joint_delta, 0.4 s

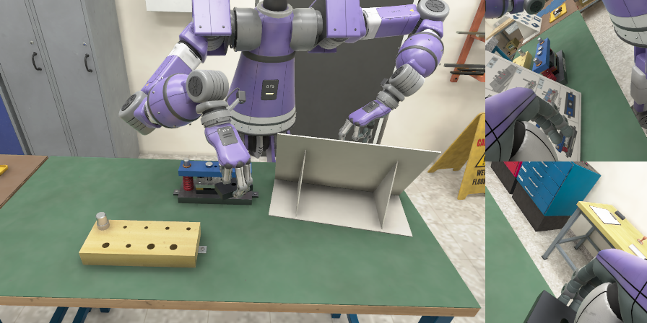R joints 47 42 -27 121 45 -89 24, 463 -170 193, 0 0 -100, 94 34 0, 36, tips 15 19 124, 23 70 126, 6 70 125, -10 43 56. L joints 43 100 -58 138 112 -41 -64, 223 240 143, 0 0 -100, -9 100 0, 59, tips 15 -10 125, 24 -83 126, 6 -84 125, -10 -40 66. Torso joints 519. Base. Camera 1033 -255 632, -82 15 -55, 15 99 3

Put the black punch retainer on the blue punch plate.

R502499500498500500499485t502522495i499490497m500489497r500500500 L500498501499499499501501t500500500i500500500r500500500 B397489500
